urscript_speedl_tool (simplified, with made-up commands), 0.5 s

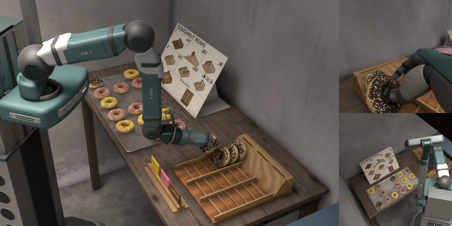R 165 1016 1266, 62 65 43, 74 -32 -58, 14, tips 15 26 124, 15 65 125, 6 44 64. Base. Camera 1903, 1 57 82, 100 -1 0

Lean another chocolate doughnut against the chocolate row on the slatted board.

speedl(in_tool([-0.054, 0.054, 0.005, -0.13, 0.08, 0.11]), a=5)
rq_move(255)
set_thumb([0.000, 0.000, 0.000])
set_index([0.000, 0.000, 0.000])
set_middle([0.000, 0.000, 0.000])
set_base([0.000, 0.000, 0.000])
